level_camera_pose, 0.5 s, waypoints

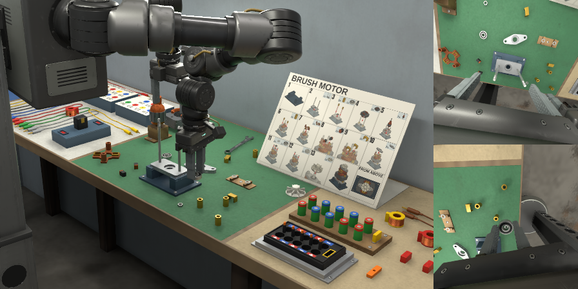R -46 672 1381, 0 100 0, -53 0 -85, 31. L -126 564 1589, 0 100 0, 72 0 -70, 104. Base. Camera 1678, 0 40 92, 100 -1 0
R489668595500600500447500415031 L469641647500600500572500430104 B500500500

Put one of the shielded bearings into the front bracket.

R473642632501600500480500402027 L470643693500600500566500425104
